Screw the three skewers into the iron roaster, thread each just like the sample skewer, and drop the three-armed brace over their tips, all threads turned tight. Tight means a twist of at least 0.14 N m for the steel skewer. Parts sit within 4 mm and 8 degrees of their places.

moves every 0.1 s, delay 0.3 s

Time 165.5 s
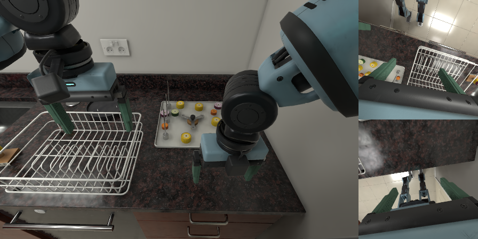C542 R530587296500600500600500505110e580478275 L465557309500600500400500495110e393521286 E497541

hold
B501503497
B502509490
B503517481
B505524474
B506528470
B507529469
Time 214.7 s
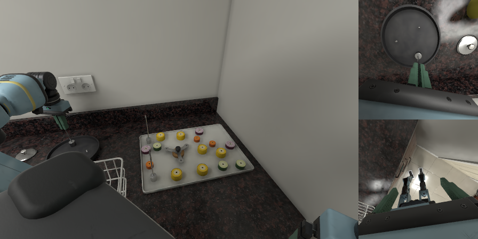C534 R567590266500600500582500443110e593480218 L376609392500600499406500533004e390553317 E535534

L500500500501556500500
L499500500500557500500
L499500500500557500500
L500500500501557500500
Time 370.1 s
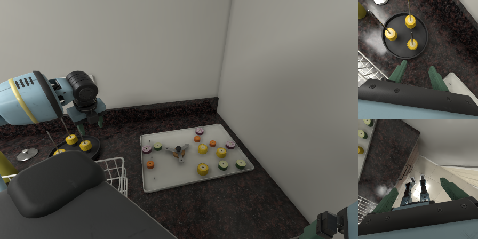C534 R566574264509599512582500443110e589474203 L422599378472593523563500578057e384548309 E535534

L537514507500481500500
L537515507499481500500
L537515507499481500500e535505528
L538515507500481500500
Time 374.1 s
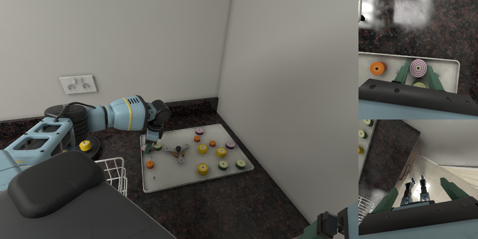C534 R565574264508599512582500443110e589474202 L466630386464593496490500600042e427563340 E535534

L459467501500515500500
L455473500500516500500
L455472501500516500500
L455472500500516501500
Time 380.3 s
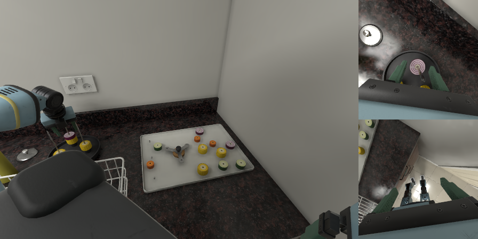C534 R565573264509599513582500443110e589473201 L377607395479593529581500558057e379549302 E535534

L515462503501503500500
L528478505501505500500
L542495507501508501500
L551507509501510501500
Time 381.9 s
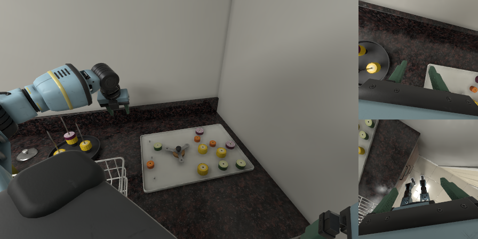C534 R565573264509599513582500443110e588473201 L447597407494591542599499514057e399550326 E535534

L554511509502510500500
L554511509502511500500
L553512509502511499500
L554512509502511499500
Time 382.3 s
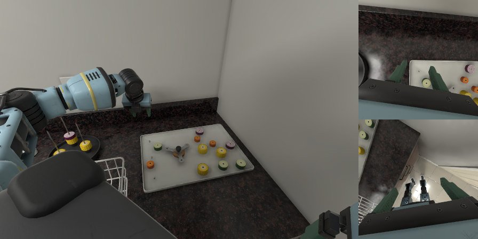C534 R565573264509599513582500443110e588473201 L471602410501590544600500498057e412552335 E535534

L554512509501511500500
L554511510501510500500e542504512
L554512510502510499500e544504510
L554511509502510499500
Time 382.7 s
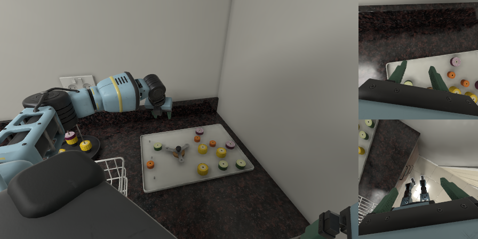C534 R565573264509599513582500443110e589473201 L492607414508589545599500484057e429555342 E535534

L554511509502511499500
L551514509502510499500
L544519508502509500500
L533522506501507500500
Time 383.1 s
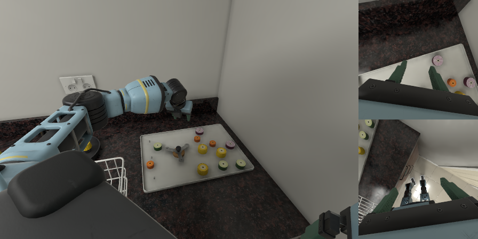C534 R565573264509599513582500443110e588473201 L516612418515588545595500469057e450558345 E535534

L517521503
L505516501
L500508501501500499500
hold
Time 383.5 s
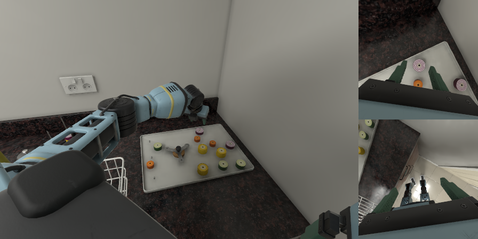C534 R565573264509599513582500443110e588473201 L533620421521588544590500457057e466563344 E535534

hold
hold
hold
L500512500
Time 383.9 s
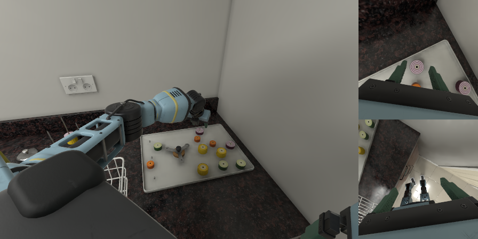C534 R565573264509599513582500443110e588473201 L533623421521587544590500457057e466564343 E535534

L500523500
L501525500
L501518500
L500510499
hold
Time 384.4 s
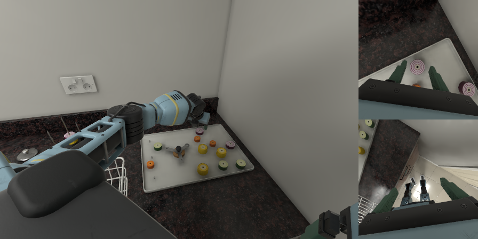C534 R565573264509599513582500443110e589473201 L533631421521587544590500457057e469568342 E535534

hold
hold
hold
L500500500500500500460
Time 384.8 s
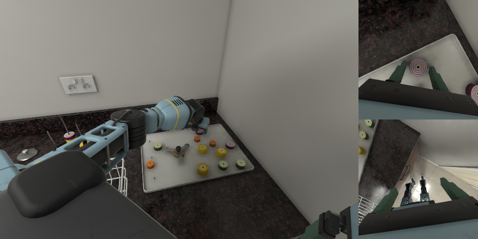C534 R565573264509599513582500443110e589473201 L533633421521587544590500457057e469569342 E535534

L500500500500500500460
L500500500500500500460
L500500500500500500490
L500492500500500500490
L498478500500500500490
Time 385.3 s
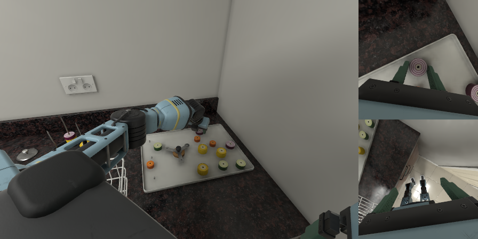C534 R565573264509599513582500443110e589473201 L533633421521587544590500457043e469569342 E535534

L489468497500499500490
L475467491500498501500e460479508
L462472487500497501500
L454480484499496500500
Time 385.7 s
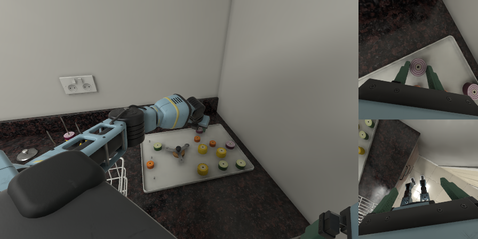C534 R565573264509599513582500443110e588473201 L531625420521587545591500458042e464565343 E535534

L451485483499496500500
L451485483499496500500
L451485483499495500500
L451486483499495500500
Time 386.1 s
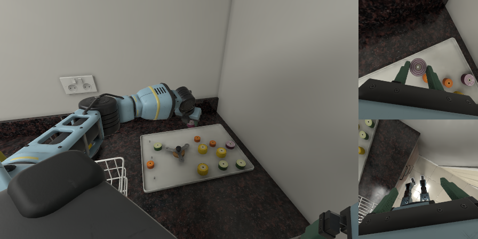C534 R565573264509599513582500443110e589473201 L513615414518587546593500463042e440559344 E535534

L451486483500496500500
L451486483500496500500
L451486483499496500500
L451485484499496500500
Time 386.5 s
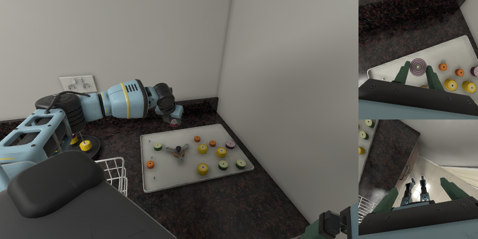C534 R565573264509599513582500443110e589473201 L495610408516587547595500469042e419555338 E535534

L451486484500495500500
L451486483500495501500
L451486483499496501500
L451485484499496500500
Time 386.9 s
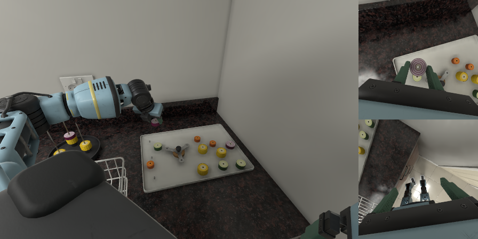C534 R565573264509599513582500443110e589473201 L470602400513587548597499476042e401552327 E535534

L452485484500496500500
L452486483500496500500
L452486483500495500500e476498464
L452485484500495500500
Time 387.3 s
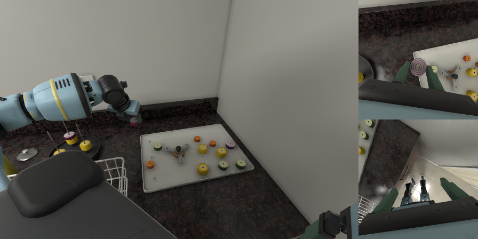C534 R565573264509599513582500443110e589473201 L451597393510587548598500481042e387549313 E535534

L452486484499496500500
L451486484499496500500
L451485484500496500500
L452485484500495501500e489501467
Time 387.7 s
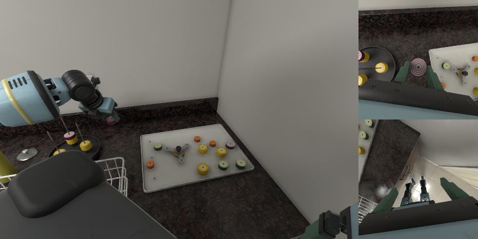C534 R565573264509599513582500443110e589473201 L430590386506587549599500488042e377548297 E535534

L456488485500496501500e491503470
L462494488500497500500e494502475
L472502491500497500500
L486511495
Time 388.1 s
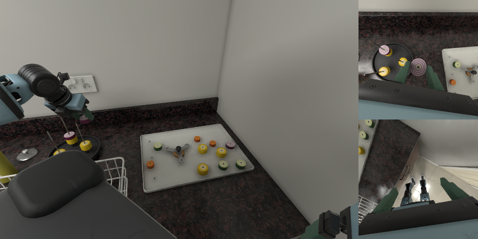C534 R565573264509599513582500443110e589473201 L409584379503587549600500494042e372548282 E535534

L496511499
L499506500
hold
hold
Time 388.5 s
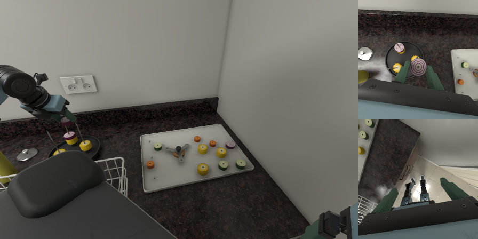C534 R565573264509599513582500443110e589473201 L399586375502587549600500497042e371548276 E535534

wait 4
L500501501
hold
hold
hold
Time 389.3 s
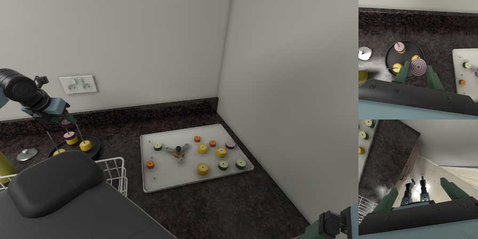C534 R565573264509599513582500443110e589473201 L399587375502587549600500497042e371548276 E535534

L500501511
L500503522
L500507522
L500509515
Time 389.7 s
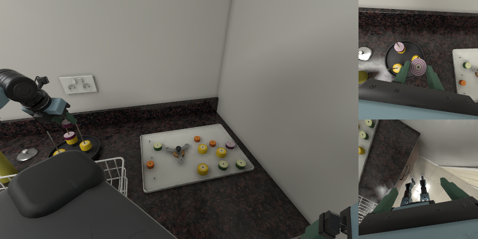C534 R565573264509599513582500443110e589473201 L399587378502587549600500497042e371548278 E535534

L499512506
L499518501
L500531500e500504500
L500544501e500505501
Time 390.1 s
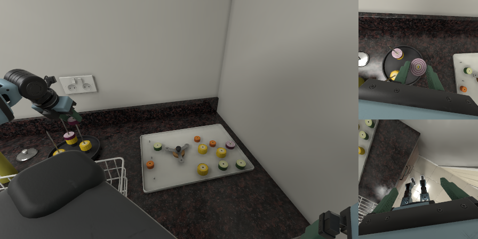C534 R565573264509599513582500443110e589473201 L399591384501587549600500497042e372547284 E535534

L500549501e501503504
L500545500e501502506
L500534500
L500522500
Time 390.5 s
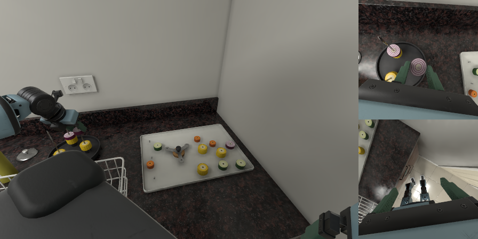C534 R565573264509599513582500443110e589473201 L399608384501587549600500497042e373549285 E535534

L500510500
L500503500
hold
hold
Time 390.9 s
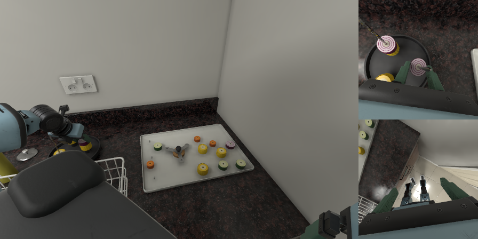C534 R565573264509599513582500443110e589473201 L399619384501587549600500497042e373549287 E535534

hold
hold
hold
L499500499
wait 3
L499500500500500500515
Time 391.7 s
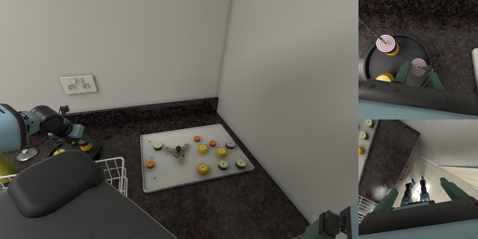C534 R565573264509599513582500443110e589473201 L399619384501587549600500497042e373549287 E535534

hold
hold
hold
L500493500
L500479500
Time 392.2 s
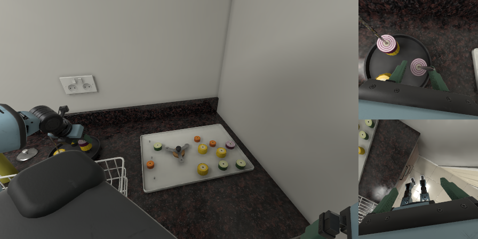C534 R565573264509599513582500443110e589473201 L398619384501587549600500497057e373549287 E535534

L500465499e498500493
L500454499e498500493
L500448500e499499496
L501447500e500498500
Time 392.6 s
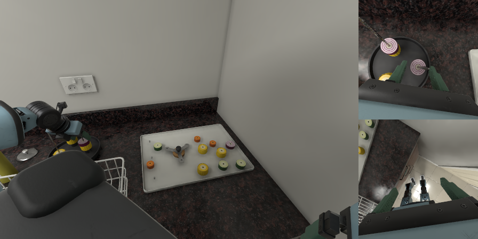C534 R565573264509599513582500443110e589473201 L398608384501587549600500497057e372549285 E535534

L507453501e501498505
L520467502500502500500
L534483503500505500500
L545499503500506500500
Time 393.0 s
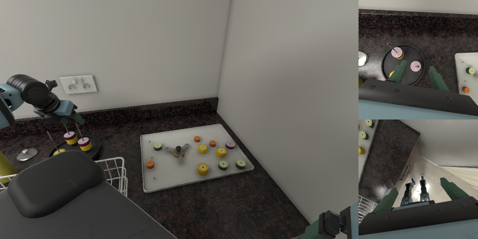C534 R565573264509599513582500443110e589473201 L401586384502587549600500497057e372548284 E535534

L552508504500507500500
L554512504500507500500
L554512503500507500500
L553511503500507500500
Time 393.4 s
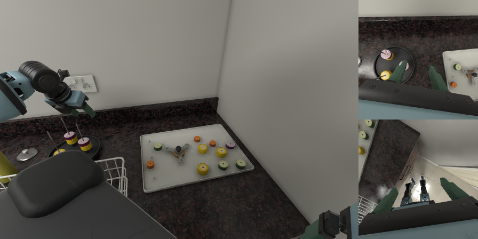C534 R565573264509599513582500443110e589473201 L421586385506587549599500487057e375547292 E535534

L553511503500507500500
L554511503500507500500
L554511503500507500500
L553511504500507499500
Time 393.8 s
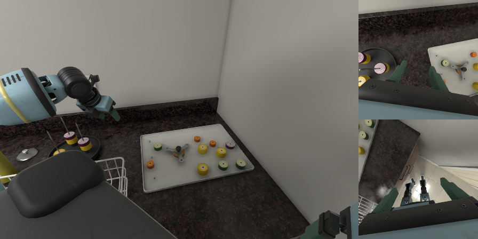C534 R565573264509599513582500443110e589473201 L442591386510587548598500478057e381547305 E535534

L553511504500507499500
L553511503500507500500
L553511503500507500500e532503530
L553511503500507500500
